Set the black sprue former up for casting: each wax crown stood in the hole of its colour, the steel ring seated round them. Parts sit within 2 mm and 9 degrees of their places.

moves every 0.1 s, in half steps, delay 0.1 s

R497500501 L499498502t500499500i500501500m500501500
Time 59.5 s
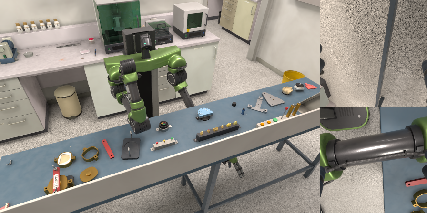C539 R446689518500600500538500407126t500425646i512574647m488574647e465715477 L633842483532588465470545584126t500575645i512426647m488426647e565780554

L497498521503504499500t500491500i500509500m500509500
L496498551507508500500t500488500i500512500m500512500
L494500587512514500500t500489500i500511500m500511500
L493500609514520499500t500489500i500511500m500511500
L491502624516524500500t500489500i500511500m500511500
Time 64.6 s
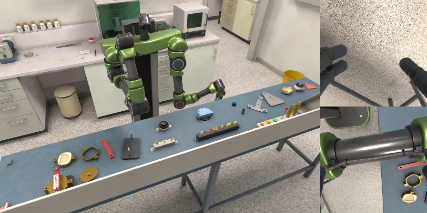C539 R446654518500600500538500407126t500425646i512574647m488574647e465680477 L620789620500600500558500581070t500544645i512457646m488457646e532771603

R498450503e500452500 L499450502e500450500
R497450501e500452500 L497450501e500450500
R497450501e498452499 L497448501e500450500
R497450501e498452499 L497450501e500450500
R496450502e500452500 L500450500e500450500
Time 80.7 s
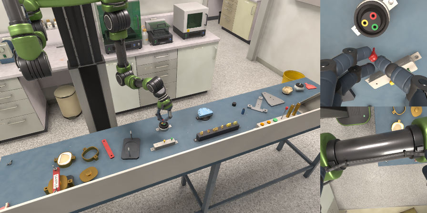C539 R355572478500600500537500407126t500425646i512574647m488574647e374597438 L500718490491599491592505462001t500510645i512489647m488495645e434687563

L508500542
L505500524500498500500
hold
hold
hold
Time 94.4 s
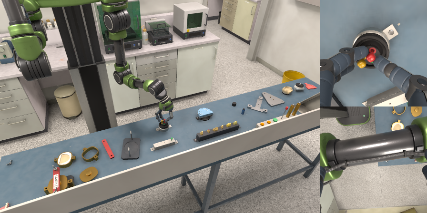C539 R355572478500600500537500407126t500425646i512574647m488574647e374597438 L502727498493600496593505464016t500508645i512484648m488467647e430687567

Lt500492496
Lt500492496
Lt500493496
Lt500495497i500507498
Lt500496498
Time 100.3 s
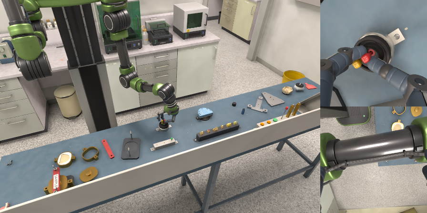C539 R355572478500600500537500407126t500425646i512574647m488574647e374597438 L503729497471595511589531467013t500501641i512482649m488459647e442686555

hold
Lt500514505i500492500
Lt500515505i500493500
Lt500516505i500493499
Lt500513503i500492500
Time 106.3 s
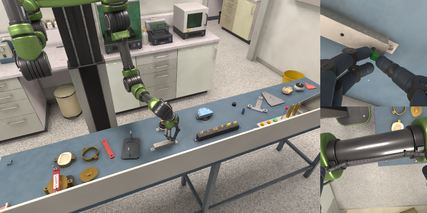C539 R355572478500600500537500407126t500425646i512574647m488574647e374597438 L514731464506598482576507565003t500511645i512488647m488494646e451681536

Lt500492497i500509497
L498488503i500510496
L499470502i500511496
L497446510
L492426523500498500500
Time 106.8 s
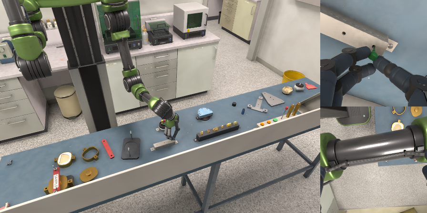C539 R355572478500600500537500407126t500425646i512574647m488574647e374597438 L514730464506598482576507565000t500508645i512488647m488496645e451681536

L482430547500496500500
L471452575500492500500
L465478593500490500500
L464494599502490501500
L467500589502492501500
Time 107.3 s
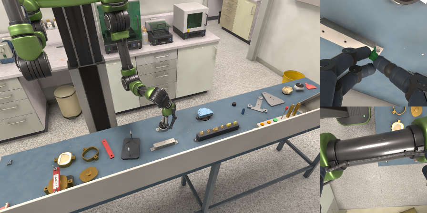C539 R355572478500600500537500407126t500425646i512574647m488574647e374597438 L509718477507598482573508568000t500508645i512488647m488496645e447684543

L470502580502492501500
L476500567500494500500
L481500554500494500500
L485500538
L493500521
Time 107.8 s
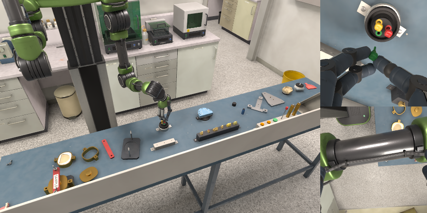C539 R355572478500600500537500407126t500425646i512574647m488574647e374597438 L503718493508598482569508572000t500508645i512488647m488496645e438687557

hold
hold
hold
L500510500503500511500
L501522498507500520500
L501530498t500495498i500512495
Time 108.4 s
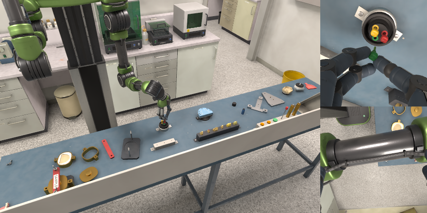C539 R355572478500600500537500407126t500425646i512574647m488574647e374597438 L503719494506598483568508573000t500508645i512488647m488496645e438687558

L501530498504500509500
L499528502
L499522502
L498520503
L499518502
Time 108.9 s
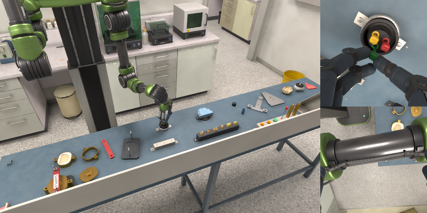C539 R355572478500600500537500407126t500425646i512574647m488574647e374597438 L503725494498599486568511573000t500508645i512488647m488496645e440686556

L499516502
L499516502
Li500510496
hold
L498502503
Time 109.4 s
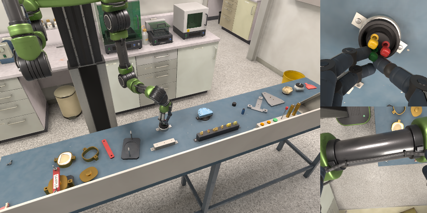C539 R355572478500600500537500407126t500425646i512574647m488574647e374597438 L503728494498599486568511573000t500508644i512488647m488496645e439686556

L498498503
hold
hold
Lt500496499i500512496
hold
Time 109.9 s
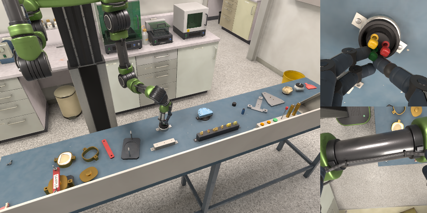C539 R355572478500600500537500407126t500425646i512574647m488574647e374597438 L503728494498599486567511573000t500508644i512488647m488496645e439687556

hold
L499500502500498500500t500498499i500506498
Lt500499500i500499500
L499500502500496500500t500501500i500498500m500498500
L499500497500498500500t500503499i500497499m500496500
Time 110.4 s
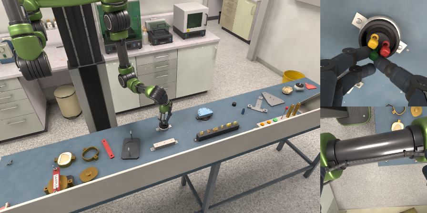C539 R355572478500600500537500407126t500425646i512574647m488574647e374597438 L503727494498599486567512573000t500509645i512488647m488497645e439686556

L508498474501506498500t500504499i500497499m500495500
L519496446499518497500t500509500i500493500m500490501
L529490417500524496500t500517501i500485500m500481502
L531486398500528496500t500523501i500479500m500475502
L531480386501528494500t500523501i500479500m500474501
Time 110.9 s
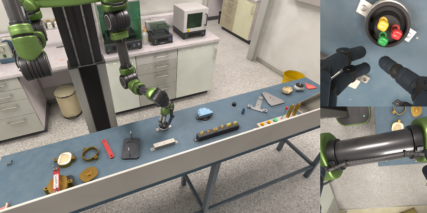C539 R355572478500600500537500407126t500425646i512574647m488574647e374597438 L506727486498599486572511568019t500519645i512479647m488486645e443686550

L527476384500530493500i500487500
L523472384499530495500t500508500m500490500
L519468386499528495500
L515462386500528496500
L510458386501528494500
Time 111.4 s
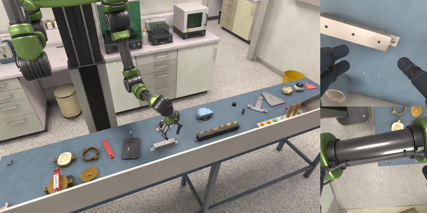C539 R355572478500600500537500407126t500425646i512574647m488574647e374597438 L512722460499599487586507551064t500541646i512460647m488460647e453679532

L505454387500528493500
L500452387500528493500
L495454393500528493500
L492464401500526493500
L491496423499520495500
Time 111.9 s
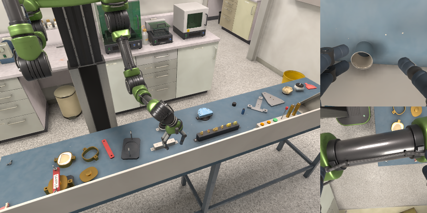C539 R355572478500600500537500407126t500425646i512574647m488574647e374597438 L514714437501599488594503533065t500542646i512460647m488460647e458669513

L492528449499512497500
L495546476498506499500
L497544494
L499530502
hold
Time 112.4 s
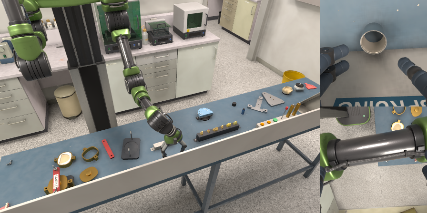C539 R355572478500600500537500407126t500425646i512574647m488574647e374597438 L513718423503599488598500521065t500542646i512460647m488460647e459663506

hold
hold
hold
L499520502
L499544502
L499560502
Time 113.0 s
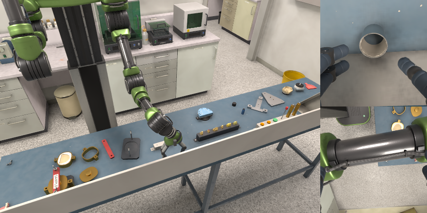C539 R355572478500600500537500407126t500425646i512574647m488574647e374597438 L513720423503599488598500521065t500542646i512460647m488460647e459663506

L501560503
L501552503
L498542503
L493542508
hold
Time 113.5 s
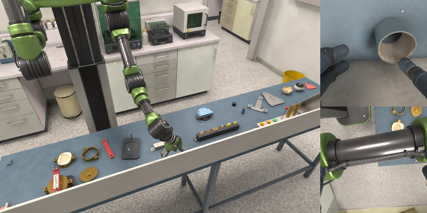C539 R355572479500600500537500407126t500425646i512574647m488574647e374597438 L513729423505599487598498521066t500542645i512460647m488460647e459662504

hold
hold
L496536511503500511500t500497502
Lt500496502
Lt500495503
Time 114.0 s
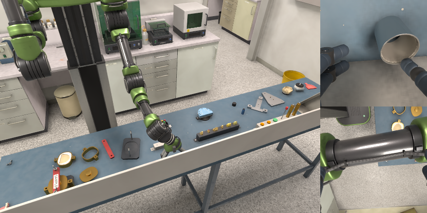C539 R355572478500600500537500407126t500425646i512574647m488574647e374598438 L514730422508599487598495521068t500545644i512460647m488460647e459661504

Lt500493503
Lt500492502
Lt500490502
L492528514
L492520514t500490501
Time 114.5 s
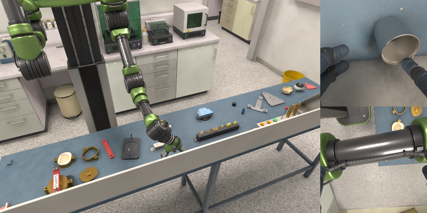C539 R354572478500600500537500407126t500425646i512574647m488574647e374597438 L514730422508599487598495521069t500546646i512460647m488460647e459661504

L492514514t500491501
L496502511
L501474503t500502499
L499470506t500505499
L500468507t500506499
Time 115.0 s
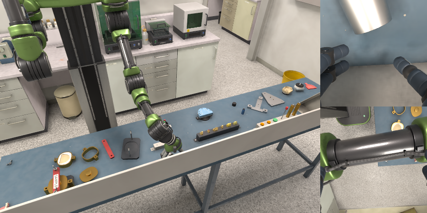C539 R356572478500600500537501407126t500425646i512574647m488574647e374597438 L513731423503599489598499521060t500536647i512460647m488460647e459663505

L504468509
L512470519
L520474525
L525480533
L525486533
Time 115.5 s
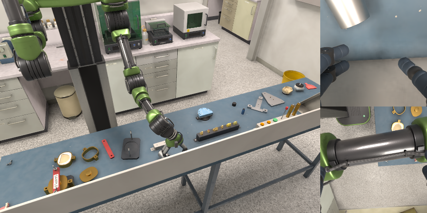C539 R355572478500600500537500407126t500425646i512574647m488574647e374597438 L515725426503599488598500521065t500542646i512460647m488460647e460664508

L517492526
hold
hold
hold
hold
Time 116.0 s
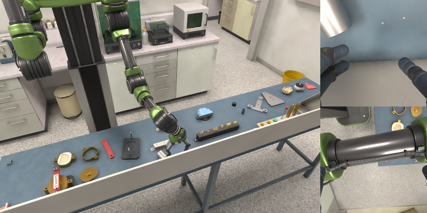C539 R355572478500600500537500407126t500425646i512574647m488574647e374597438 L518723430502599488598500521065t500542646i512460647m488460647e460666511

hold
hold
L489498507492494493500t500504500i500495500m500495500
L478500510485486489500
L464502514477480484500
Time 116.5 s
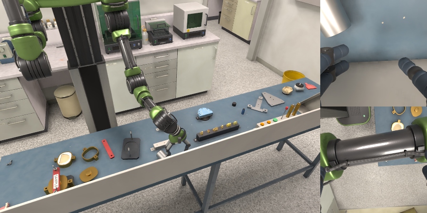C539 R355572478500600500537500407126t500425646i512574647m488574647e374597438 L518723430503599488598500521066t500542646i512460647m488460647e460667511

L459500516472476481500
L455502518470474480500
L455502518467474481500
L455502518466474483500
L455504518466474483500
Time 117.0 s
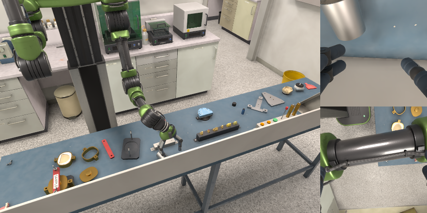C539 R355572478500600500537500407126t500425646i512574647m488574647e374597438 L510723433521593469591493540074t500546646i512455647m488455647e450677523

L457504519465476485500
L458504517465478485500
L463502516468482488500
L467500513471484490500
L475502511476488493500
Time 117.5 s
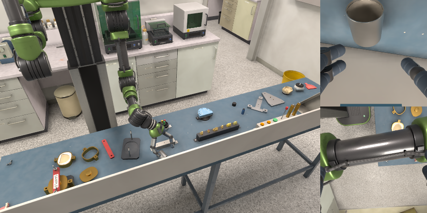C539 R355572478500600500537500407126t500425646i512574647m488574647e374597438 L501724436538579452582495557074t500546646i512455647m488455647e441683536

L479502509482490495500
L487500506490494497500
L494498503
hold
hold
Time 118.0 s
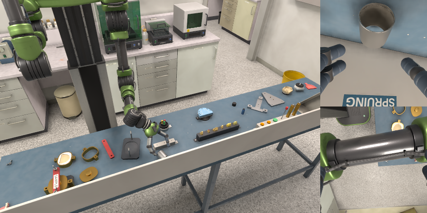C539 R355572478500600500537500407126t500425646i512574647m488574647e374597438 L497724437545571446578500563074t500546646i512455647m488455647e439684541

L498520503
L497540505
L497556505
L496556502
L499550502
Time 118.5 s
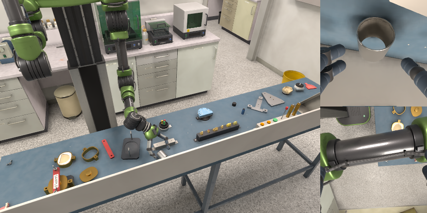C539 R355572478500600500537500407126t500425646i512574647m488574647e374597438 L497730438545571446578500563074t500546646i512455647m488455647e439684541

L499540502
L499524502
L499510502
hold
hold
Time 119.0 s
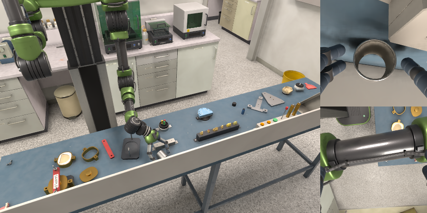C539 R355572478500600500537500407126t500425646i512574647m488574647e374597438 L497738438545571446578500563074t500546646i512455647m488455647e439684540

Lt500496500i500504500m500504500
Lt500495500m500505500
Li500505500m500505500
Lt500495500i500505500m500505500
Lt500495500i500505500m500505500
Lt500495500i500505500m500505500
